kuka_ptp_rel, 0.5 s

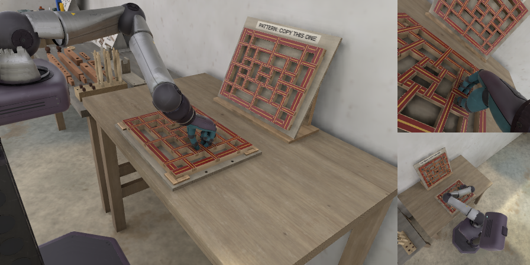R joints -12 90 -64 109 -40 -77 69, 480 -226 854, 6 1 -100, 100 -4 6, 9, tips 15 35 124, 24 59 126, 6 60 125, -10 42 56, -22 42 51. Torso joints 782. Base. Camera -8 -886 1377, 51 70 -50, 82 -57 3

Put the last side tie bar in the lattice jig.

PTP_REL {A1 0.00, A2 -0.02, A3 0.01, A4 -0.04, A5 -0.03, A6 0.05, A7 0.02}
GRIP(15.8)
SET_thumb({thumb_x -0.7, thumb_y -14.9, thumb_z 3.3})
SET_index({index_x 1.4, index_y 10.0, index_z 1.9})
SET_middle({middle_x 0.4, middle_y 8.4, middle_z 1.8})
SET_ring({ring_x 0.5, ring_y 0.6, ring_z -0.7})
